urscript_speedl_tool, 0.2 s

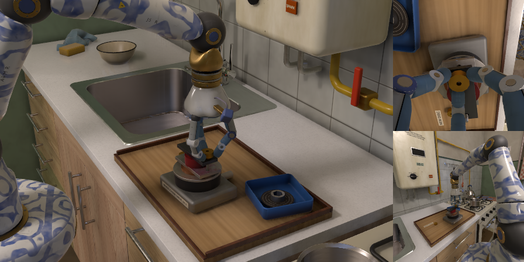R 14 522 971, 0 100 0, -99 0 11, 24, tips 0 -19 147, 18 10 147, -18 10 147. Base. Camera 660, -1 44 90, 100 2 0

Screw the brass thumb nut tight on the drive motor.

speedl(in_tool([0.000, 0.000, 0.000, 0.00, 0.00, 0.55]), a=5)
rq_move(244)
set_thumb([0.000, 0.044, -0.022])
set_index([-0.059, -0.032, -0.034])
set_middle([0.059, -0.034, -0.036])
set_base([0.000, 0.000, 0.00])
